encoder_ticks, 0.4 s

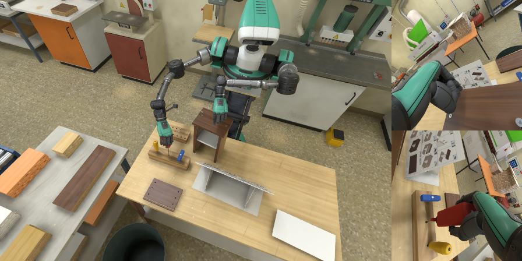R joints 78 48 -71 60 97 -59 -49, 640 -322 246, 14 -12 -98, 63 78 -1, 35, tips 13 23 124, 23 77 126, 4 68 125, -12 62 121, -27 66 109. L joints 110 6 -99 93 -126 92 -78, 520 -74 376, 29 7 -95, -92 -24 -30, 0, tips 21 -44 80, 18 -45 123, 6 -44 75, -10 -40 66, -22 -39 60. Torso joints 355. Base. Camera 1208 30 1209, -58 -18 -80, -33 94 3
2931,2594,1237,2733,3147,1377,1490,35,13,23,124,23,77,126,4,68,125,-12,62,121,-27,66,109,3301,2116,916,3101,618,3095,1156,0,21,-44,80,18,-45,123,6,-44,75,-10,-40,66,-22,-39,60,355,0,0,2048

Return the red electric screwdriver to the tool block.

2915,2604,1242,2747,3149,1396,1486,20,15,37,121,21,61,123,4,67,124,-12,61,121,-27,66,109,3302,2117,916,3103,618,3096,1157,0,22,-45,80,17,-47,124,6,-44,75,-10,-41,66,-22,-39,60,355,0,0,2048
